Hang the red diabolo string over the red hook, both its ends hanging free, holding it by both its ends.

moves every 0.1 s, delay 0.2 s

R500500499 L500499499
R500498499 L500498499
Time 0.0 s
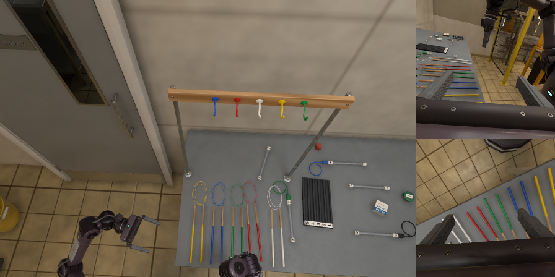C563 R539831264500600500409500541110e532768188 L446825294595507469470486406110e345867265

R500495498e500496502 L500495498e500495501
R501490498e501490501 L500490498e500489500
R501485498e501485502 L501485498e500484500
R500482499e500482502 L501481498e500481501
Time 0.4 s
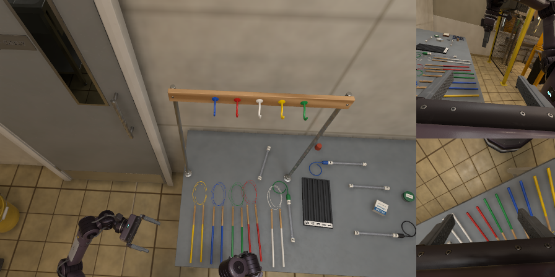C563 R539829264500600500409500541110e532765188 L446822294595507469470486406110e345865265

R500478499e499480503 L500477499e500478502
R500474499e496478503 L500474499e501476503
R500475499e497478503 L500475498e501477502
R501477498e498479503 L500477498e500478501
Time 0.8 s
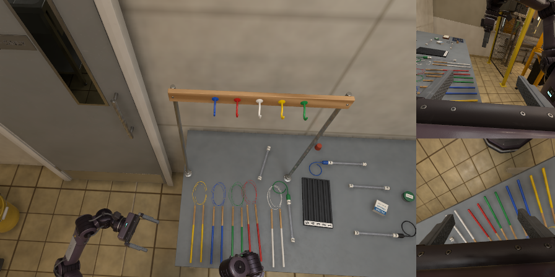C563 R539819264500600500409500541110e531756188 L446813294595507469470486406110e345855266

R501479498e499480503 L500478499e500478501
R500479499e499480503 L501478499e500478501
R500480499e500480503 L501480498e500479500
R500479499e500480502 L500480498e500479500
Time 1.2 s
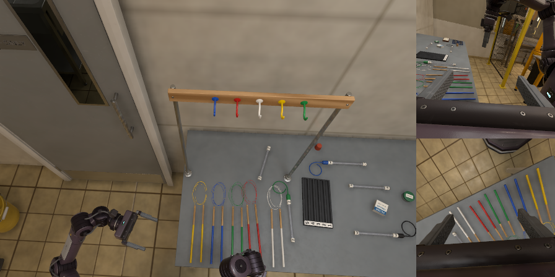C563 R539810264500600500409500541110e531747188 L446803294595507469470486406110e345846266

R500479499e500480502 L500478499e501479501
R500479499e500480502 L500479499e501479501
R501479498e500480502 L500479498e500479501
R501480498e500480502 L500480498e500479500
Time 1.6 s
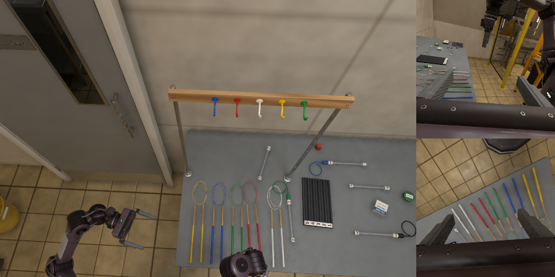C563 R539801264500600500409500541110e531738188 L446794294595507469470486406110e345837266

R500479498e500480502 L500479498e500478501
R500479499e500480503 L501478498e500478501
R500478499e499480503 L501478498e500478501
R501480498e500480502 L500480499e500479500
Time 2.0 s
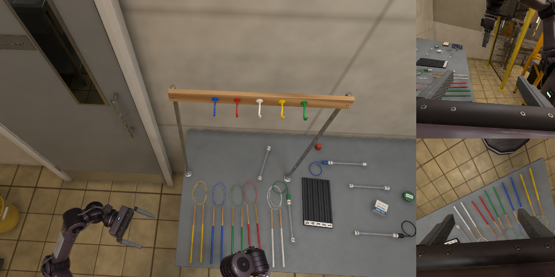C563 R539791264500600500409500541110e531729188 L446785294595507469470486406110e345828266

R501480498e500480502 L500479499e500479501
R500480499e500480503 L500479498e500479501
R500480499e500480503 L500480498e500479501
R500479498e500480503 L500479498e500479501
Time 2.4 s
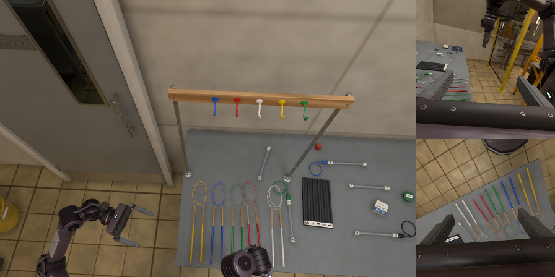C563 R539783264500600500409500541110e531720188 L446776294595507469470486406110e345819266

R500479498e500480502 L500479498e500479501
R500479499e500480503 L501479498e500478501
R501481498e502481502 L501481498e500479500
R501486498e505482501 L500485498e500481499
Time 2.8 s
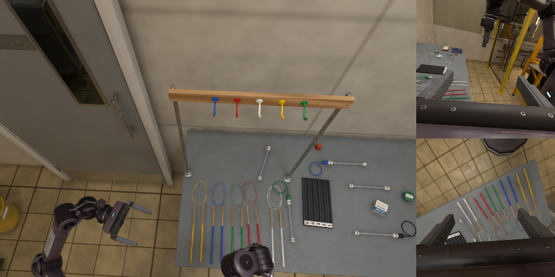C563 R539773264500600500409500541110e531711188 L446767294595507469470486406110e345810266

R501491498e503487502 L500490498e500487499
R500495498e501494503 L501494498e500493501
hold
L500498499
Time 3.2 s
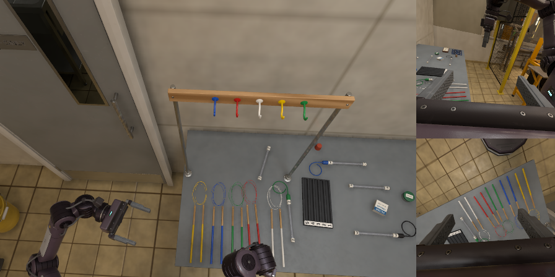C563 R539769264500600499409500541110e532705188 L446763293595507469470486406110e345804265

hold
hold
hold
B501497502
B503491507
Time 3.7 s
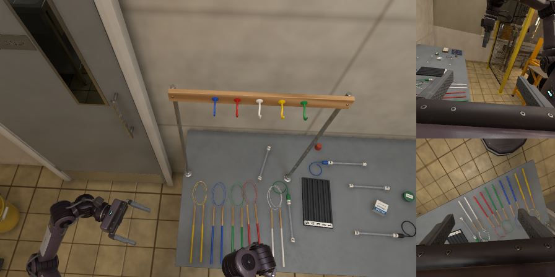C563 R539769264500600500409500541110e532705188 L446762294595507469470486406110e345804265

B507481513
B511471520
B514463526
B516456532
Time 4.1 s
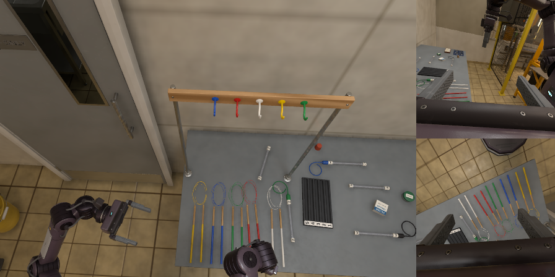C563 R543769267501600500407501537110e540705191 L449762293596506472474486405110e350804261

B519450536
B522444540
R500499499 B523441542
B524438544
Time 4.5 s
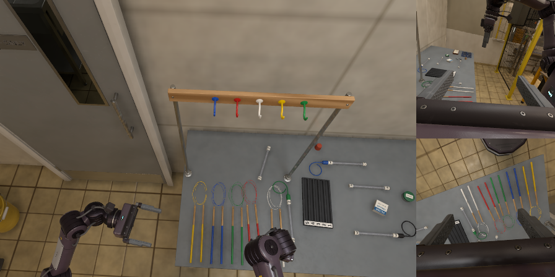C563 R557769277500600500404500527110e562705201 L461762293598507483484486402110e365804250

B525437545
B525438545
B523440543
B522443541
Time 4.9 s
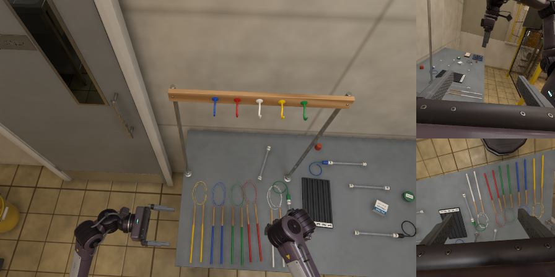C563 R573769292500600500401500514110e587705217 L475762295600507496497486401110e385804239

B520448538
B518454534
B515461528
B512469522
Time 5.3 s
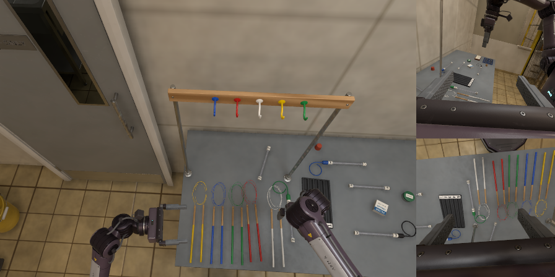C563 R584769306500600500400500502110e607705233 L487762297599507508509486401110e404804231

B508478516
B504487510
hold
hold
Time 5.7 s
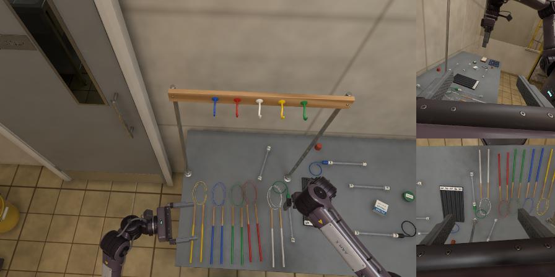C563 R589769313500600499400500497110e615705241 L492762299599507513514486402110e413804229

hold
hold
hold
hold
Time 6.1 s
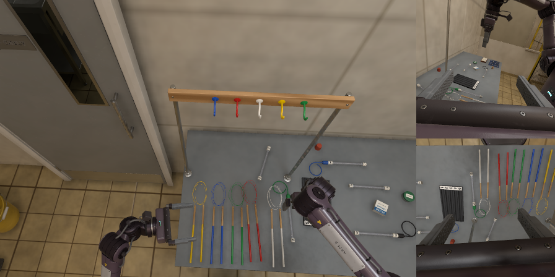C563 R587769312500600500400500497110e615705241 L491762299599507513514486402110e413804229

hold
hold
hold
hold
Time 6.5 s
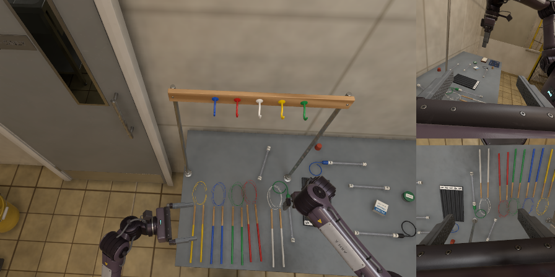C563 R588769313500600500400500497110e615705241 L491762299599507513514486402110e413804229

R499502500501495501460 L503502501499497502460
R498505501502490503460 L505505502497494504460
R496507501503485505460 L507508503496491507460
R495509501504481506460 L509510505495488509500
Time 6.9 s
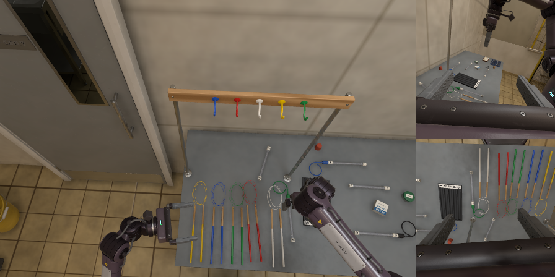C563 R587770313498600501401498489108e617706241 L492763300598510518519484403110e412804228

R494510502505479506460 L509512506494487510500
R493511503506478505467 L508513506494487510460
R493513503507478504500e520514504 L508514506494487509460
R493514502507478504500e522518507 L508515506494488509460
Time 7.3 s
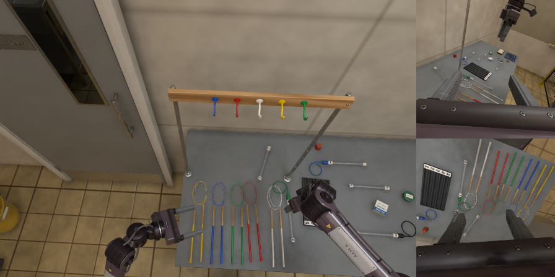C563 R584775314489599506409492459059e626710241 L496769303591526533539480410067e411801227

R494515502508478503500e523521509 L508517505493488509472
R494516503509478502500e522522509 L508518505494488509500
R494518503509478501500e519521508 L507519505494488508500
R494520503510478500500e516521507 L507520504494489507500
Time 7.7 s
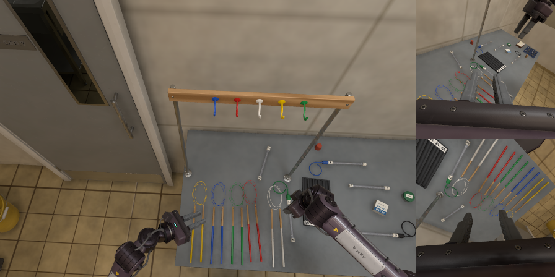C563 R581782316482598512428495430046e636719243 L499776306579541546557478421025e409795229

R493521502510478499500e515520506 L507521504495489507500
R493522502511478498500e514521507 L506522504495489507500e503492516
R494524503511478497500 L506523504495489507500e503490516
R495526503511478496500e509517506 L507525504495489507500e505491518
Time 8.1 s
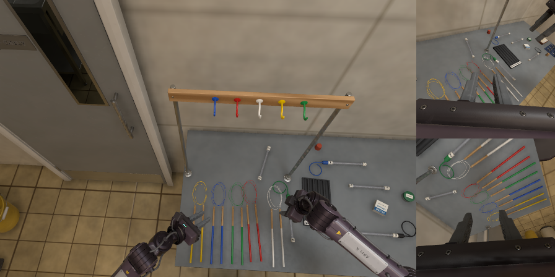C563 R578791318478595520456509411046e643728246 L502786308565553554572479434025e409791234

R494527503512478495500e509519507 L507526503495490506500e506491519
R494528503512478494500 L506527504495490506500e507491520
R494529502512478493500 L506529504495490506500e508492521
R494531502512478492500e504517510 L507530503496490505500e510493521
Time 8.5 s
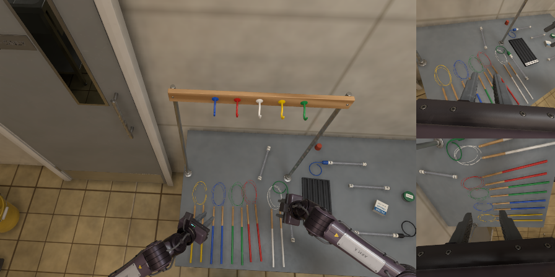C563 R575803320476593529490527404046e646735248 L505798311550563559583482448025e411787242

R494533503512478491500 L507531503496490505500e510494521
R495534503511478490500 L507532503496491505500e512493521
R495535503511478489500e498515515 L507534503496491505500e514494523
R495537502511478488500e499523517 L507535503496491505500e514495523
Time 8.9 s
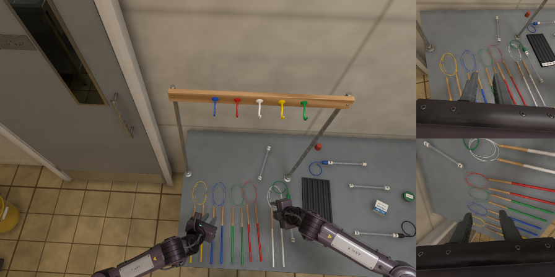C563 R573818321478590537526542413046e647740252 L508812313536571561591486462025e415784251

R495539502511478486500e496522519 L507536503496491504500e516495522
R495540503511478485500e492517520 L507537503497491504500e517495522
R495541503510478484500e490519521 L506539503497492504500e519495520
R495542503509478484500e488521522 L506540503498492504500e521502520
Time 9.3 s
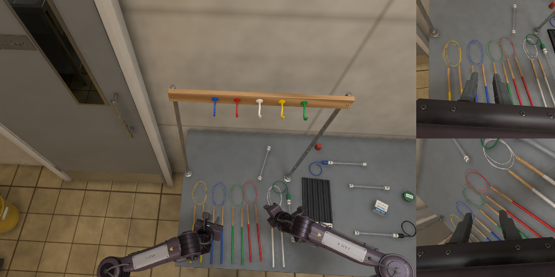C563 R570836323482588544562545435046e645749260 L511828315523576561596490476025e422781261

R495545502509478483500e487525522 L506541503498492504500e523512518
R495546502508478482500e483525523 L507542503498492503500e523518515
R495547502507478480500e480529524 L507544502498492503500
R495547503506478480500e480531521 L507543502499492503500
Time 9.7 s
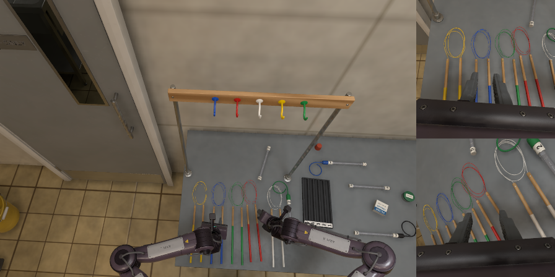C563 R568856325489586551589532466046e639759270 L514847317511579560599495488025e432785268

R496543502505481482500e481530516 L506539502499494503500
R497536501505484485500e484526512 L505533502499495502500
R497525501504488489500e489521507 L504523500500496501500
R498516500502492492500e492513506 L502514499500497501500
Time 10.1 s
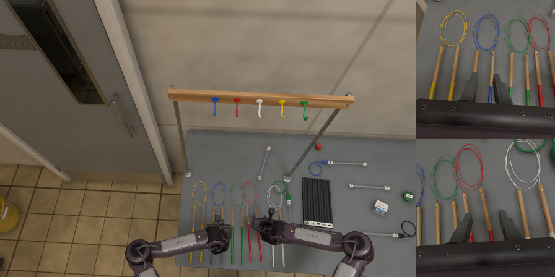C563 R566875326496583555600507496046e631771277 L517864319502581559600499498025e441793272

R499507499e495506503 L501507499
R499502499
hold
hold
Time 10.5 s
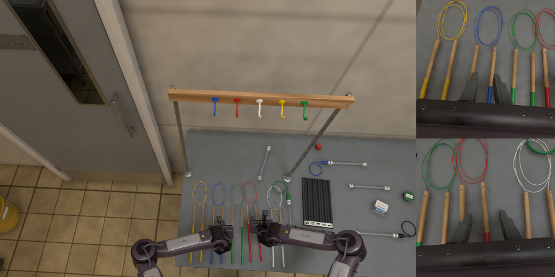C563 R566879326498582556600500503046e629775278 L517869319499581559600500501025e443795273

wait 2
L500498499
R500498498
L500498499
R500499499
hold
